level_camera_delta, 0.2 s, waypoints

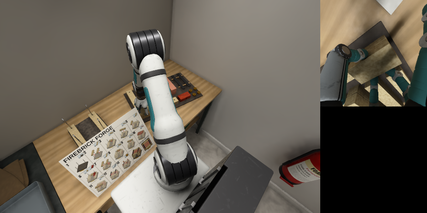R -116 831 596, 0 100 0, -49 0 87, 47, tips 0 -31 146, 110 -36 130, 18 27 146, -18 26 146, -109 -35 131. Base. Camera 900, 0 80 61, 100 0 0

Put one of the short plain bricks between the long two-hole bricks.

R499478500500500500485t500530482i501500499m486477486r514476486l498499498 B500500500
